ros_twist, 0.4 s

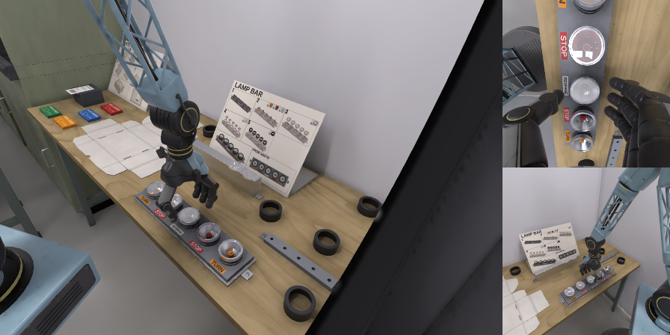R 462 -149 931, 2 -1 -100, 90 -43 2, 78, tips 0 -52 176, 30 48 178, 0 49 178, -30 48 178. Camera -55 -470 1487, 79 22 -58, 30 -95 4

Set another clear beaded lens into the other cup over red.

twist: {linear: {x: 0.141, y: -0.032, z: 0.075}, angular: {x: 0.00, y: 0.00, z: 0.00}}
gripper: {position: 0.076}
thumb: {thumb_x: 0.000, thumb_y: 0.000, thumb_z: 0.000}
index: {index_x: 0.000, index_y: 0.000, index_z: 0.000}
middle: {middle_x: 0.000, middle_y: 0.000, middle_z: 0.000}
ring: {ring_x: 0.000, ring_y: 0.000, ring_z: 0.000}
